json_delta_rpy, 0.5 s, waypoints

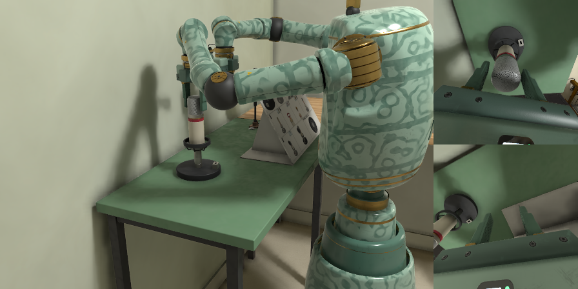R 487 -140 220, 0 1 -100, -34 -94 -1, 53. L 526 78 223, 0 0 -100, -87 50 0, 62. Base. Camera 124 1265 528, 26 -91 -33, -96 -26 -3

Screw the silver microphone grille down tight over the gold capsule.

{"right": {"position": {"x": -0.1, "y": 0.3, "z": 0.1}}, "left": {"position": {"x": 0.2, "y": 0.1, "z": -0.7}, "rotation": {"roll": 0.3, "pitch": 0.0, "yaw": 34.2}}, "base": {"forward": -0.1, "left": 0.0, "turn_left": 0.0}}
